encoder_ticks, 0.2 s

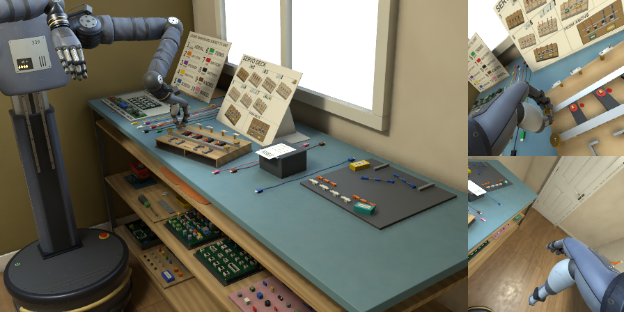R joints 113 8 -86 108 78 -96 99, 436 72 1168, 0 0 -100, 100 0 0, 96, tips 15 -12 123, 21 106 124, 4 106 125, -13 107 122, -28 104 102. L joints 50 85 -84 126 -130 99 -23, 299 467 864, 1 0 -100, 32 -95 1, 11, tips 15 -33 124, 24 -56 125, 6 -61 125, -10 -43 56, -22 -42 50. Torso joints 726. Base. Camera 2052 -330 1544, -79 47 -40, 52 85 -5
3336,2137,1071,3280,2932,952,3177,96,15,-12,123,21,106,124,4,106,125,-13,107,122,-28,104,102,2612,3013,1098,3478,574,3172,1784,11,15,-33,124,24,-56,125,6,-61,125,-10,-43,56,-22,-42,50,726,0,0,2048

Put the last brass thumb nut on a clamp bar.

3336,2136,1071,3280,2932,951,3178,96,15,-12,123,21,106,124,4,106,125,-13,107,122,-28,104,102,2566,3094,1064,3560,374,3027,1574,0,12,-50,118,23,-51,124,6,-50,120,-10,-43,56,-21,-42,50,726,0,0,2048
